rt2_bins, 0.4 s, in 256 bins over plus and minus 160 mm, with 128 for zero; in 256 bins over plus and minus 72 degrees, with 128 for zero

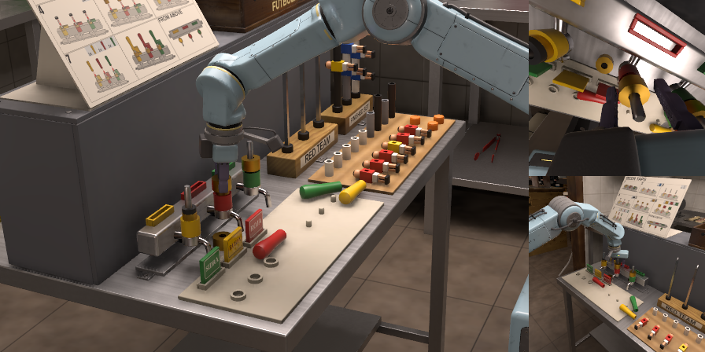R 740 11 113, 8 3 -100, 59 -80 2, 47. Base. Camera 8 1260 741, 42 -82 -39, -89 -44 -4

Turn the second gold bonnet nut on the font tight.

0 123 118 128 124 134 203 88 128 128 128
